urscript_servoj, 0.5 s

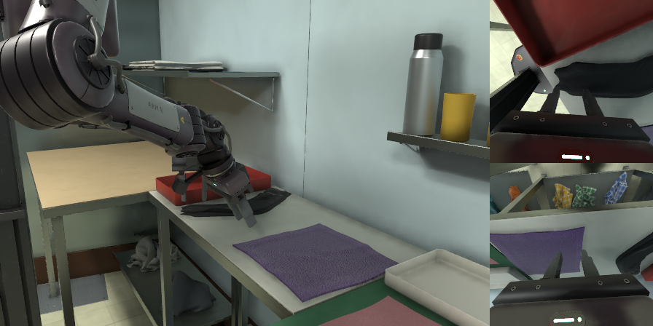R joints -30 41 -26 121 5 -55 45, 336 -208 82, 45 -1 -89, 2 100 0, 36. L joints -10 -6 -7 94 -49 -88 -65, 349 67 47, -7 -14 -99, 87 -49 0, 45. Torso joints 870. Base. Camera -83 -855 388, 53 82 -24, 84 -54 0
servoj([-0.5215, 0.7240, -0.4541, 2.1073, 0.0843, -0.9603, 0.7780]) # right
rq_move(172) # right
servoj([-0.1717, -0.1032, -0.1180, 1.6489, -0.8530, -1.5352, -1.1303]) # left
rq_move(151) # left
set_torso([0.870])
set_base([0.000, 0.000, 0.0000])

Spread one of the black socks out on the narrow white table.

servoj([-0.1497, -0.0193, -0.1843, 1.5659, -0.8037, -1.4247, -1.0996]) # left
rq_move(153) # left
set_base([0.000, 0.000, 0.0002])
